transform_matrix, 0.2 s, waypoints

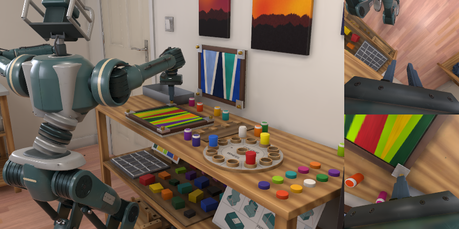R 602 -187 62, 0 0 -100, -23 97 0, 0. L 347 299 123, 0 0 -100, 1 100 0, 30. Base. Camera -1078 -998 541, 86 42 -29, 43 -90 -3
right matrix: -0.973 -0.230 -0.005 0.602 -0.230 0.973 -0.003 -0.187 0.005 -0.001 -1.000 0.062; gripper: 0.000
left matrix: -1.000 0.007 -0.004 0.347 0.007 1.000 0.000 0.299 0.004 0.000 -1.000 0.123; gripper: 0.030
base: 0.000 0.000 0.000

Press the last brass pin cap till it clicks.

right matrix: -0.973 -0.231 -0.005 0.602 -0.231 0.973 -0.003 -0.187 0.006 -0.001 -1.000 0.059
